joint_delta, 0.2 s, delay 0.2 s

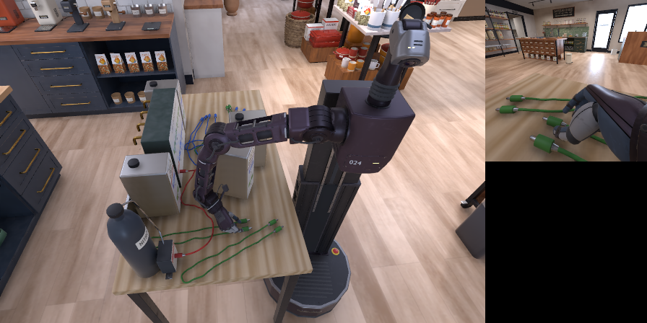R joints -17 81 -64 71 21 59 69, 159 -394 895, -15 64 -76, 96 27 3, 15, tips 13 20 104, 13 59 105, 5 36 62, -8 33 56, -18 33 50. Torso joints 834. Base. Camera 715 -347 1830, -70 -4 -71, -6 100 0

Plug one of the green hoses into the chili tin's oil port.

R516458501477477481499501t500499500i500500500m500500500r500500500l500500500 B500500500
